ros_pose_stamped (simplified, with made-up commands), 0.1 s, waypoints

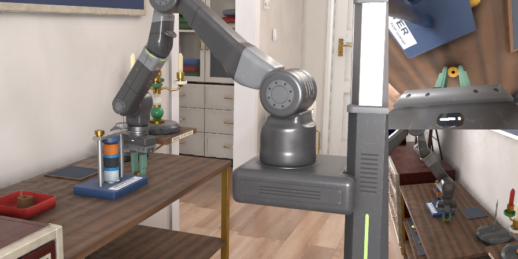R 589 -125 16, 0 -1 -100, 95 -31 0, 25. Base. Camera -297 1435 476, 40 -90 -18, -91 -41 0
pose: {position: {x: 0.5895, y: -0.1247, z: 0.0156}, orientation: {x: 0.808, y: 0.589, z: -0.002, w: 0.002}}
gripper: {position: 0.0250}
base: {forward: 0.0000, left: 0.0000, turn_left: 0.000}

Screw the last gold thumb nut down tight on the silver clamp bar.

pose: {position: {x: 0.5897, y: -0.1231, z: 0.0622}, orientation: {x: 0.734, y: 0.680, z: -0.003, w: 0.001}}
gripper: {position: 0.0000}
base: {forward: -0.0001, left: 0.0001, turn_left: 0.000}
